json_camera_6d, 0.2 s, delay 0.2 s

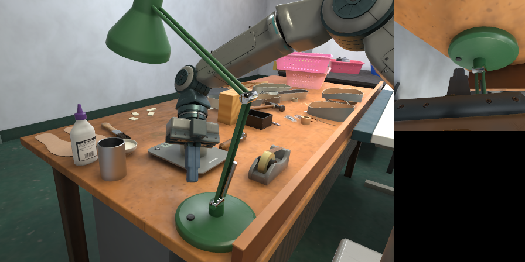R -10 95 551, 0 94 -35, 93 12 34, 0. Camera 373, 4 -93 -36
{"arm": {"position": [-0.010, 0.095, 0.551], "rotation": [-0.358, 0.323, 0.876, 0.934, 0.123, 0.336], "gripper": 0.000}}

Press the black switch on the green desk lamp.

{"arm": {"position": [-0.012, 0.115, 0.535], "rotation": [-0.395, 0.333, 0.856, 0.918, 0.128, 0.374], "gripper": 0.000}}
